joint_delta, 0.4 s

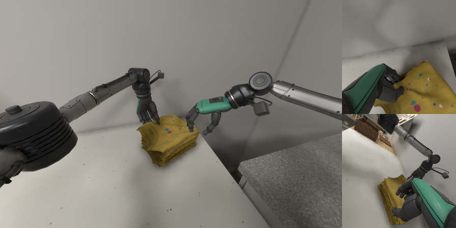R joints 101 58 -84 101 121 -56 -42, 520 -113 985, 5 20 -98, 23 95 21, 32, tips 15 23 124, 21 70 126, 4 71 126, -13 71 122, -28 73 109. L joints 100 7 -82 35 87 -88 70, 655 42 923, -40 -48 -78, -63 -47 62, 5, tips 16 -40 122, 21 -59 124, 4 -60 124, -13 -58 122, -28 -59 110. Torso joints 202. Base. Head -2 22. Camera 173 -3 1271, 85 -3 -53, -3 -100 1

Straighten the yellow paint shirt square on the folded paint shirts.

R500500500500500500500499t500500500i500500500m500500500r500500500l500500500 L499523489559477516533506t499507502i500499501m500499501r500496500l500496500 B500500500
